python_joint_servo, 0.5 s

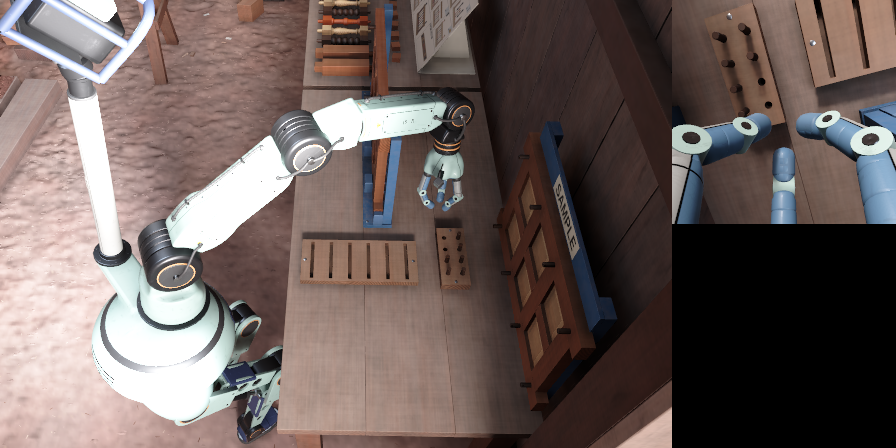R joints 17 40 50 -11 85 -109, 556 -229 164, -17 -20 -96, -9 98 -19, 23, tips 0 -20 146, 16 10 147, -17 10 146. Torso joints 164. Base. Camera -199 -757 1289, 37 46 -81, 77 -63 0
arm.servo_j([0.295, 0.703, 0.877, -0.188, 1.483, -1.908])
arm.gripper.move(0.023)
arm.move_thumb(0.000, -0.020, 0.146)
arm.move_index(0.016, 0.010, 0.147)
arm.move_middle(-0.017, 0.010, 0.146)
torso.move(0.164)
base.move(0.000, 0.000, 0.000)

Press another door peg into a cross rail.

arm.servo_j([0.493, 0.745, 0.969, 0.114, 1.319, -1.992])
arm.move_index(0.017, 0.010, 0.146)
arm.move_middle(-0.017, 0.009, 0.147)
